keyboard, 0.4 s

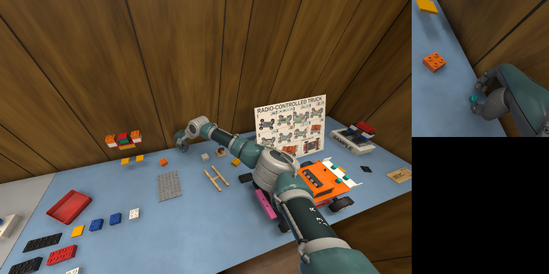R -126 543 505, -3 100 1, -80 -3 60, 27, tips 15 26 124, 24 67 125, 7 68 125, -10 40 66, -22 39 60. Base. Camera 1397, 0 68 74, 100 0 0

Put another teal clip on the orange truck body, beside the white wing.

> f14 s1
